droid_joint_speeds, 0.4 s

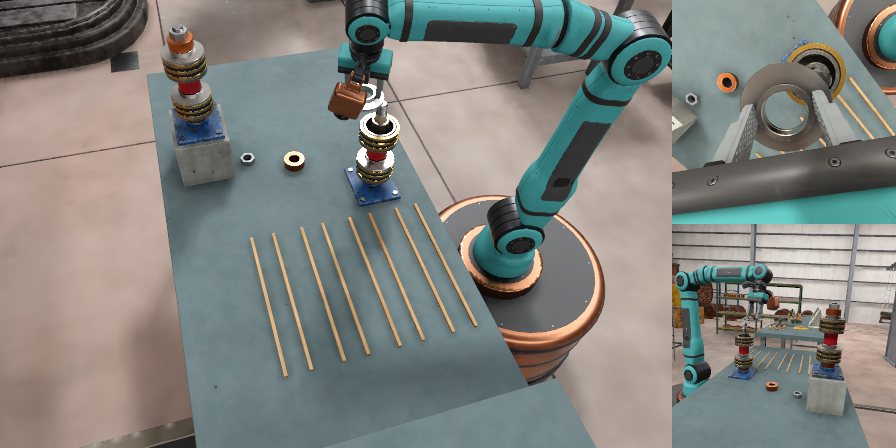R joints 17 -11 100 -14 94 -77, 495 -189 328, -13 -22 -97, -86 50 0, 58. Camera 890 746 1111, -22 -58 -79, -95 30 4

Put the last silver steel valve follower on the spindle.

[0.03, -0.12, 0.12, 0.00, 0.00, -0.03, 0.63]
